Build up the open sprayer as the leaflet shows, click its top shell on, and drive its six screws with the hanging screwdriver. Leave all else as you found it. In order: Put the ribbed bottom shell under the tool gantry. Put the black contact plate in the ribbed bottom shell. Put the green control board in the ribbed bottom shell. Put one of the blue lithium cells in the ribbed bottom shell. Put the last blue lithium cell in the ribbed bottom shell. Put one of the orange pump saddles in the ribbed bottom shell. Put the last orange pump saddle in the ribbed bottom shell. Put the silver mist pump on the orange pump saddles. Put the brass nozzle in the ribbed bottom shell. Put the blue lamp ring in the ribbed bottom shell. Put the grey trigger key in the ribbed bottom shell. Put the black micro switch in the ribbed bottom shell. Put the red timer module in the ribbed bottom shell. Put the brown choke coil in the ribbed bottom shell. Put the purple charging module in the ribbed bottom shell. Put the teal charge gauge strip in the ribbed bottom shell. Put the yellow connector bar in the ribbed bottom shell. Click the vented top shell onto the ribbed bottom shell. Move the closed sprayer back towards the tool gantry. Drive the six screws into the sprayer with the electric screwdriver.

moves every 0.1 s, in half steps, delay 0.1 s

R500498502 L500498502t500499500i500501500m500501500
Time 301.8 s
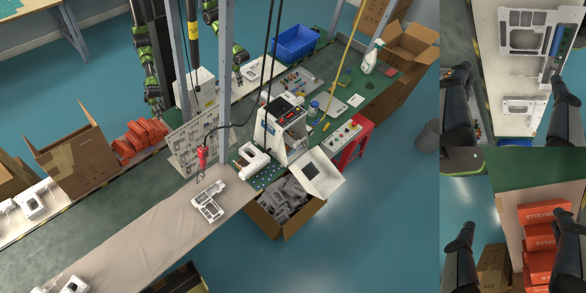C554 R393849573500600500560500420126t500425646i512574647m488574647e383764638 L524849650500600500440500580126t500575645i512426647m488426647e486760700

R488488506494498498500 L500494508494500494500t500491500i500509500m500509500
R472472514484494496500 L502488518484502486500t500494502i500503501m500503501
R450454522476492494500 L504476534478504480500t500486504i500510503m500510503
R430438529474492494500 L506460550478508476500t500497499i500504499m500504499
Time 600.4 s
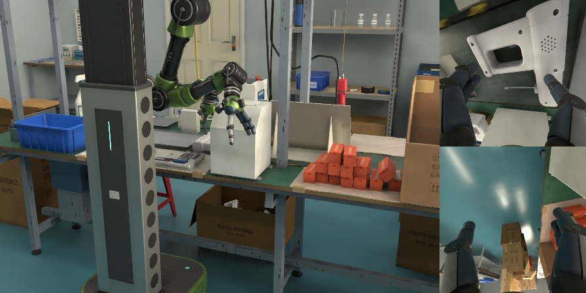C517 R520624688526595484553500585126t500425646i512574647m488574647e441599747 L494660835524597492431523568108t500563645i512437646m488438647e414595794

L492500485515562492500
L492500485516562490500
L492502485516560490500
L492502485516560490500
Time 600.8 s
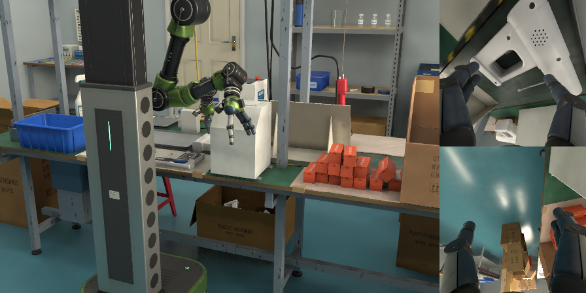C517 R520624688526595484553500585126t500425646i512574647m488574647e441599747 L493660833525596491467517593108t500563645i512437646m488438647e403600789

L492504485516560490500
L492506485516562490500
L490508484516562490500
L491512487516560490500
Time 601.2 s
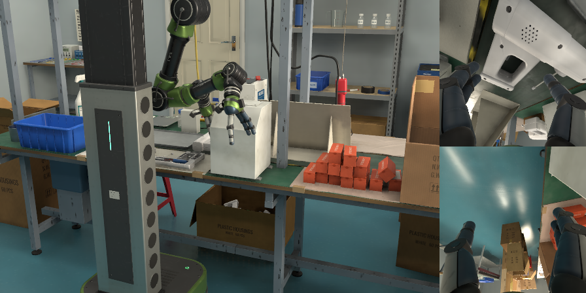C517 R520624688526595484553500585126t500425646i512574647m488574647e441599747 L492661830527596490504509600108t500563645i512437646m488438647e395603786

L494514490516556490500
L496512494511540492500
hold
hold
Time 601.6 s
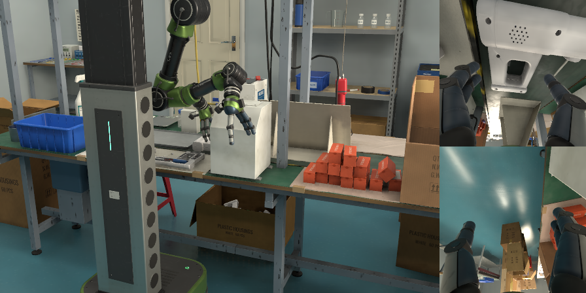C517 R520624688526595484553500585126t500425646i512574647m488574647e441599747 L491663828529595489534500594108t500563645i512437646m488438647e390605784

hold
hold
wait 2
L498516499
L499534497
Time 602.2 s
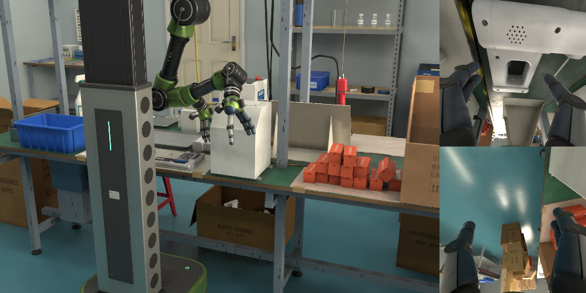C517 R520624688526595484553500585126t500425646i512574647m488574647e441599747 L491663828529595489535500593108t500563645i512437646m488438647e390605784

L499546497
L499548497
L498544499
L498536499
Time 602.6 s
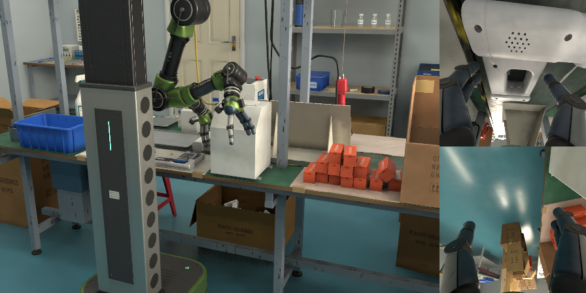C517 R520624688526595484553500585126t500425646i512574647m488574647e441599747 L491670828529595489535500594108t500563645i512437646m488438647e390604784

L498522499500498500500
hold
hold
hold
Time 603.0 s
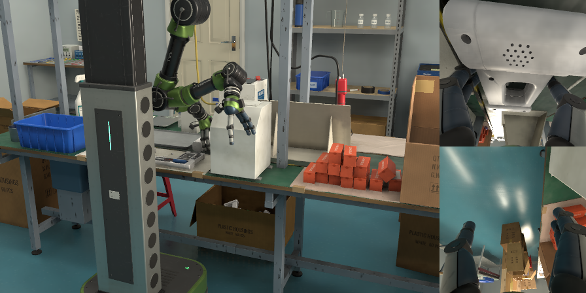C517 R520624688526595484553500585126t500425646i512574647m488574647e441599747 L491675828529595489535500594108t500563645i512437646m488438647e391604785

Lt500496500i500505500m500504500
Lt500488500i500513500m500512500
Lt500488500i500513500m500512500
Lt500488500i500512500m500512500
Lt500495501i500503501m500502501
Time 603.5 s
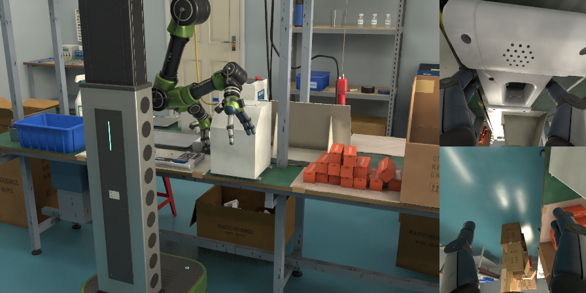C517 R520624688526595484553500585126t500425646i512574647m488574647e441599747 L491675828529595489535500594090t500555645i512447646m488447647e391604785

Lt500484501i500512501m500510501
Lt500472498i500521500m500520500
Lt500470497i500523499m500522499
Lt500468496i500526498m500524498
Lt500469496m500525498
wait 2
R498496499 L497494496
R498486499e500488500 L496486498e498488499
R498470499e500472500 L498470499e500472500
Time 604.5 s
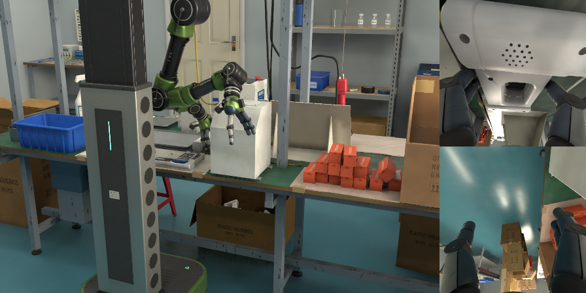C517 R520624688526595484553500585126t500425646i512574647m488574647e441599747 L491675828529595489535500594087t500552645i512448647m488448647e391604785

R497454496e500456500 L500452500e500456500
R497442496e503450499 L500438500e500450500
R499438497e504450497 L498430499e498448499
R498440499e503450499 L498436499e498448499
